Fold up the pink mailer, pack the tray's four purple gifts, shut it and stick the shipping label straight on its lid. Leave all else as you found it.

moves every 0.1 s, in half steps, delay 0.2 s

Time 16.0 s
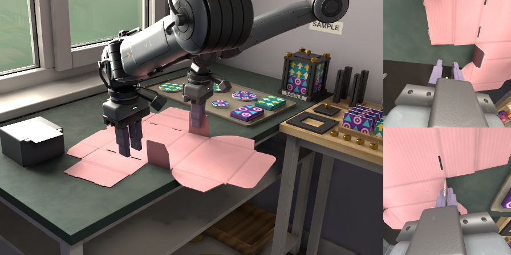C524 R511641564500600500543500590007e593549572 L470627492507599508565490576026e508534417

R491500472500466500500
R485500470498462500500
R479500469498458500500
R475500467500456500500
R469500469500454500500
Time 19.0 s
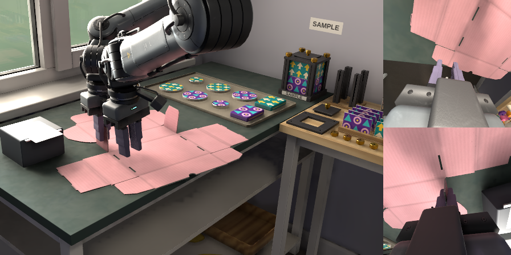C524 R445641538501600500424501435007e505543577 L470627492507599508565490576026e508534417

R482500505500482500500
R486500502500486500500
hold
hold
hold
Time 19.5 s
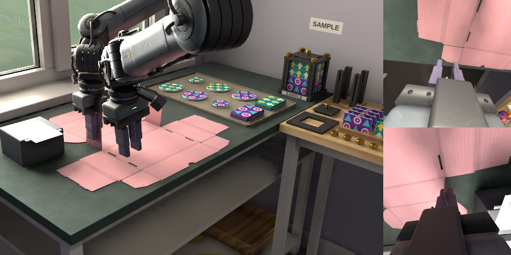C524 R440641539500600500435500424007e500540575 L470627492507599508565490576026e508534417

hold
hold
R500500498
hold
hold
R500500498500500500519
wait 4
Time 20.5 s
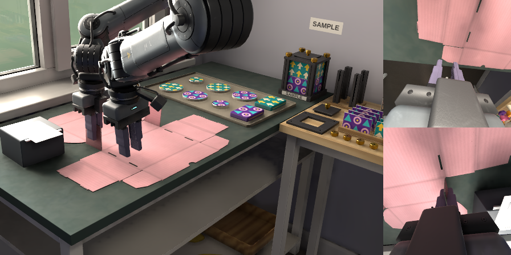C524 R440641539500600500435500424016e500540575 L470627492507599508565490576026e508534417

hold
R506500496
R516498487
R531496473
R549496458
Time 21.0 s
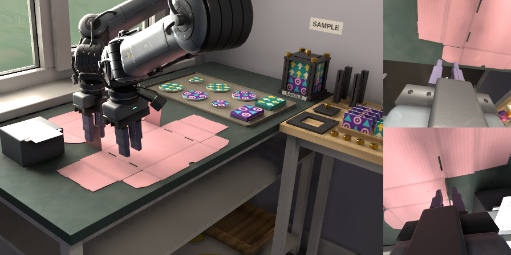C524 R442640537500600500435500424026e501541575 L470627492507599508565490576026e508534417

R565496460500516500500
R575496482498546500500
R580498505500570500500
R577500522500580500500
R573502526500584500500
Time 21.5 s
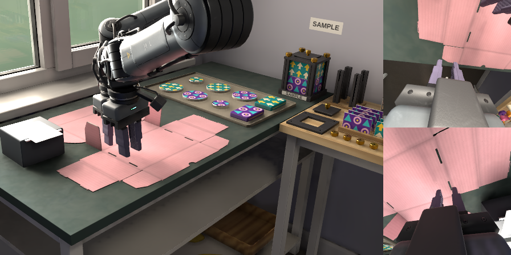C524 R460639531500600500415500448026e518550579 L470627493507599508565489576026e508534417

R571502530500586500500
R571500528500586500500
R573500528500586500500
R573502528498586500500
R573504530498586498500
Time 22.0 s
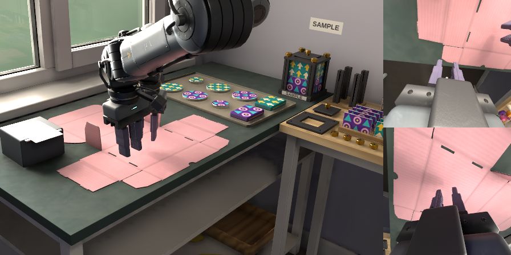C524 R480639539500600500404500527026e548557582 L470627492507599508565490576026e508534417

R571504528498584498500
R569506528498584500500
R571508530496584500500 L500506500
R571508530494584500500 L500518500
R571510528494584500500 L500532500
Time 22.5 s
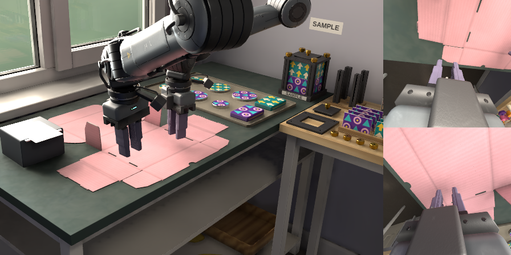C524 R500640547500600497455502589026e575554582 L470627492507599508564489576026e508534417

R569510530494584500500 L498548500
R569510530494584500500 L498556500
R569510530494584500500 L498556498
R565512528494578500500 L498550498
R555518524496566500500 L500540500
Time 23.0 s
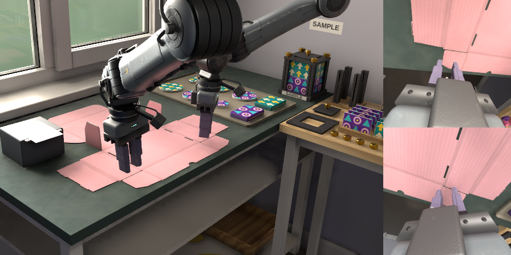C524 R519643555496600493535509593026e599545575 L470640492507599508565490576026e504538420

R535520517498546500500 L500530500
R514520506498520500500 L498522500
R502516502 L498514500
hold
hold
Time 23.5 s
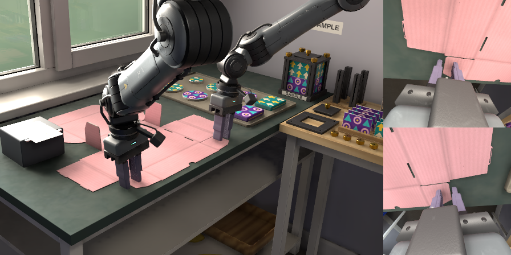C524 R528647559493599492565511575025e605541569 L470647492507599508565490576026e502541423

R496504494 L506504504
R494504488 L512504510
R491504484 L516504511
R489504482 L514504512
R492504486 L512504508
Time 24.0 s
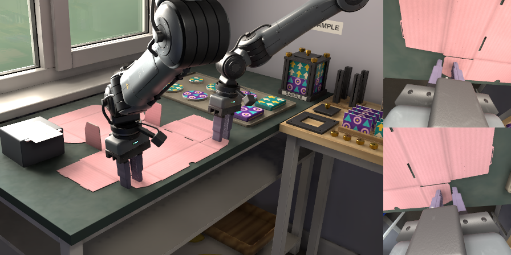C524 R527648558494600493565510575026e605542569 L471648493506600507565491576027e501541423

R492502488
R494498488 L510498508
R492490488 L510492508
R492482488 L510482508
R490476486 L510476512
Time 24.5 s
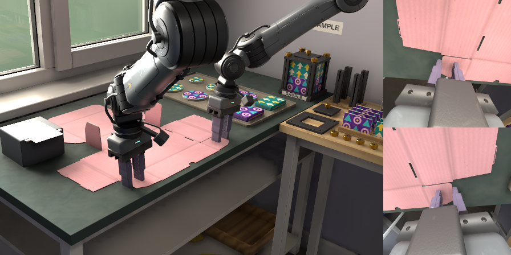C524 R527647558494600493565509575028e605542569 L472647494506600507565491576028e501541422

R487470482 L514472514
R483468481 L517468517
R479466475 L523466523
R475466471 L525466527
R471468465496500504507 L531468533504502496507
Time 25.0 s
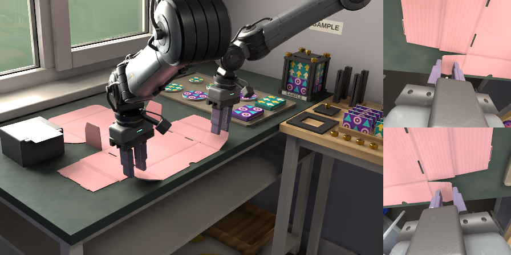C524 R525639556495600494565508575029e607540569 L473639495505600506564492576029e501539420

R469474461 L533474537
R467482459496498504500 L535482539
R465490459 L537490541
R465498457 L539498543
R467506459496498504500 L537506543506502498500
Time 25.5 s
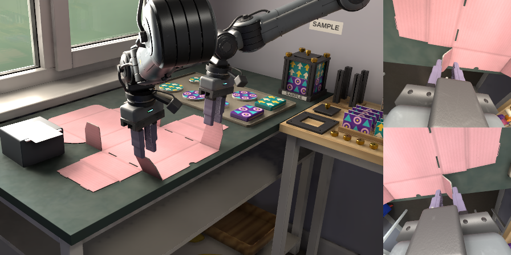C524 R518630548494600493565509575027e604542568 L480630503506600506564491576027e495541419

R471514465492498506500 L535516539510502494510
R473520467488498510500 L529522533514500490500
R477526473484498513500e495504462 L523532527516500487491
R479532477484498515500e497502466 L519538521516500485500
R479530479485500517500e495502472 L519534519518500485500
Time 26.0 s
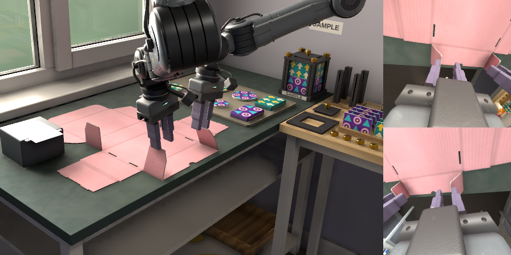C524 R510633538487598485564520574026e600546562 L488632513513598515564480574037e503542425

R485526480484500515500 L517526517518500487500
R490528486484500513500 L512528512516500487500
R494530492484500513500 L506528508514500488500
R496526496488500510500 L504526506512500490500
R500518500492500508500 L502518502510500492500
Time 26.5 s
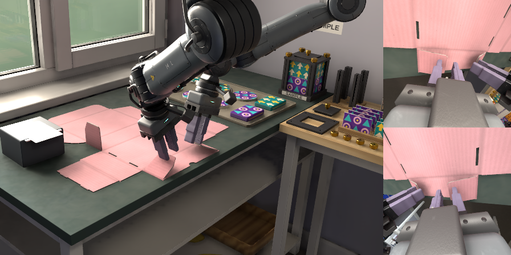C524 R506641534475592471560539570026e598546557 L492641517525592529560462570026e514542435

R504500506 L494498494
R513480516502498498500 L488478486498500502500
R523460527506500494500 L477460473492500506500
R535446539512500490534 L467448459488500510534
R544444551517500483500 L452444450483500517500
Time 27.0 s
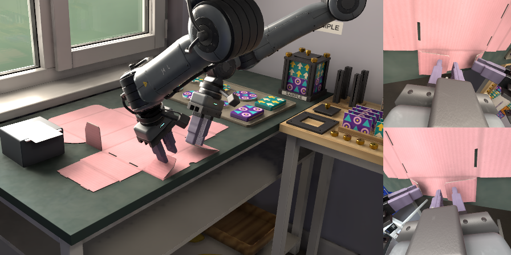C524 R509638537473591469560541569026e601545559 L489638514526591531560460569026e515540435

R544450565523500479500 L440450448477500519500
R529468587523500481500 L419468459477500519500
R511490608519500483500 L399490473481500517500
R502522614514500488500 L389520484486500512500
R501548608510500490500 L393546483490500510500
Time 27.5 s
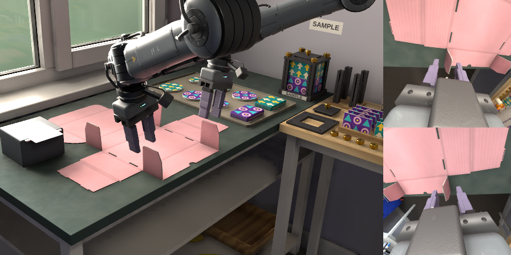C524 R518627558489599487564517575059e606541563 L470628502511599513564483575056e509539426

R503560604510500492500 L399560483492500508500
R501562594508500494500 L403562485492500506500
R500556576506500496500 L424556490494500504500
R502548554504500496500 L448548492496500504500
R503536526 L474536493
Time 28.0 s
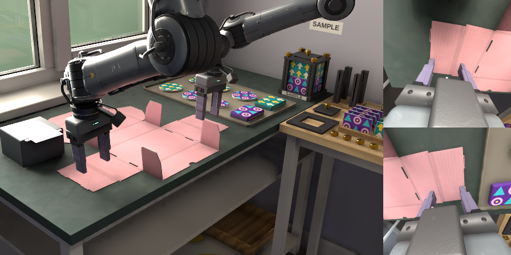C524 R518642585496600495565507576060e596547571 L443642498504600505565493576060e496550436

R500522506 L492522496
R502510500 L500510498
L502504500
hold
hold
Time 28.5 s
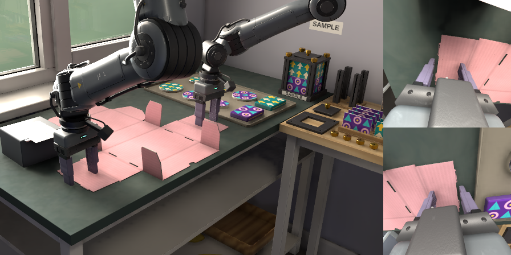C524 R518648588497600496565505576059e593548574 L440648497503600504565495576060e491551436

R496502494 L508504506
R492502488 L512504512
R488502486 L516504513
R490502486 L516504513
L512504510
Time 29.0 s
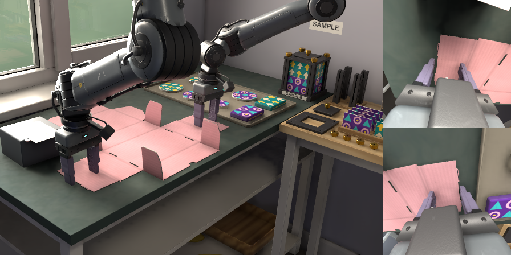C524 R517648587497600497565504576060e593549574 L441648499503600503565496576060e491551436

R494502488 L510502508
R492496488 L510498508
R492490488 L512490510
R490482486 L512482512
R487478482 L515478516
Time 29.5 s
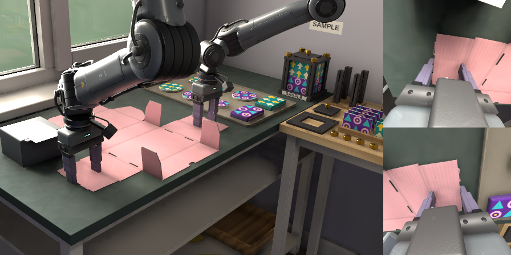C524 R517647587498600497565504576062e593549573 L442647499502600503565496576063e491551435

R483474479 L519474519
R479470475496500504507e500502488 L523472523504502496507
R477470471 L527472527504502496500
R475470469 L529472531
R471472465 L531474533
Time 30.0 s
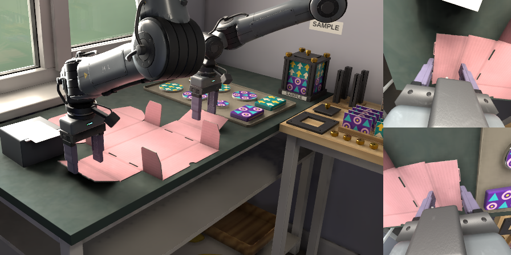C524 R515638584499600499565501576064e593549571 L443638501501600501565499576065e492550434

R471476463 L533476535
R469482461 L535482537
R469486463 L535488537
R469492461 L535492537
R471496463 L533496535
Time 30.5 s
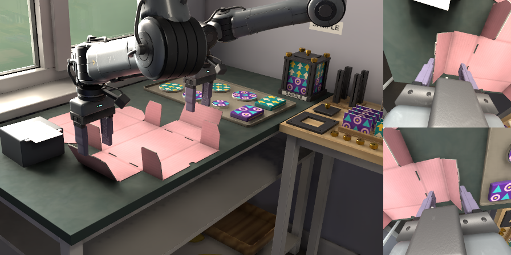C524 R509631578498600498565503576061e590551564 L449631508502600502565498576062e493550433

R473502465 L531502533
R477504473498498502510 L527504527
R494500490 L512500510
R508494508 L496494492
R508494508 Le506496500
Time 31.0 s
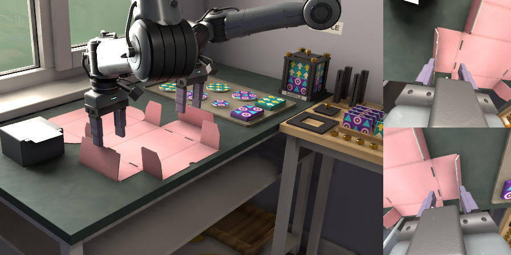C524 R503630571497600497565504576060e588552563 L455630514503600503565496576061e490551434

R502498502500500500491 L500498498e482500497
Le468504495
Le466506497
Le462506497
Le458504499
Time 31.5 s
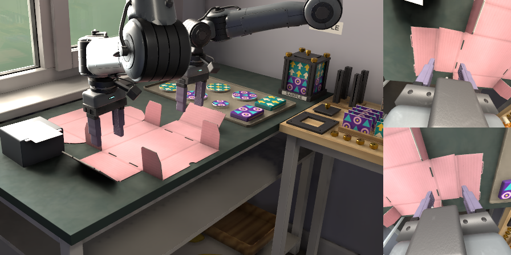C524 R505629572497600496565505576070e588552562 L454629513503600504565495576060e485551433

R500500500 Le454504499
Le446502500
L500502500e440500500
Le432498500
R502498504498500502491 L498500496502500498484e432494498
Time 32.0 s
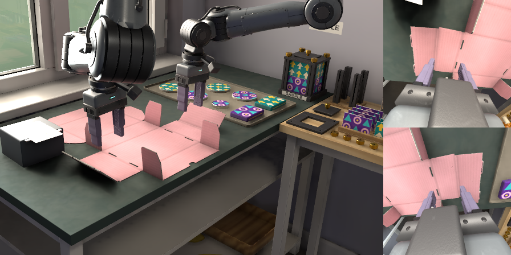C524 R505629572497600496565505576061e588551562 L454629513503600504565495576060e470552432

R515492520494500506500 L483494481506500494500e453486481
R529488537488500510500 L469488463512500490500e477476461
R540492547479500517500e476506441 L462492451521500479500e480462441
R544500547469500525492e488504496 L458498449529500473500e476452433
R541508543461500533500e524494567 L459506455539500467500e478456443
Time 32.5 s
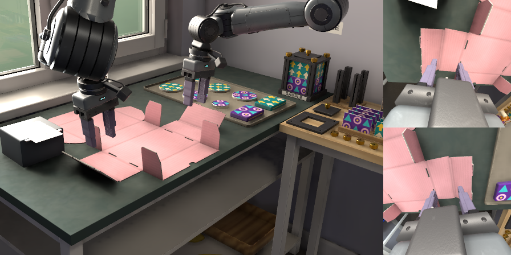C524 R510628579488598487564518575052e586552552 L448628506512598513564482575044e458546424

R539514541457500535500e543482601 L467514465543500463500e493474466
R529512531465500529500e533480589 L475512475537498469500e498492490
R517506521477500521500e518484563 L481506485525498479500
R506504510488500510500e507492534 L490504490512500490500
hold
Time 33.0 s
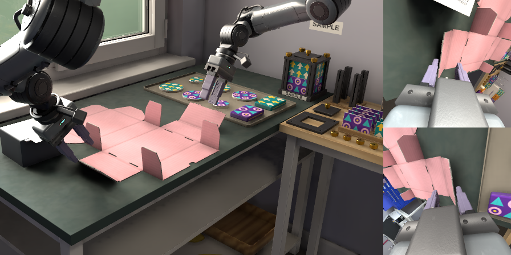C524 R519630589462581456553558562044e593548571 L439630497538581544553442562044e455540416

L502500500500500500500
R500500500500500500500
R500500500
R500502500 L500502502
R496506494502500498500 L506508506498500502500
R490512488506500496500e504498502 L510514510496500504500
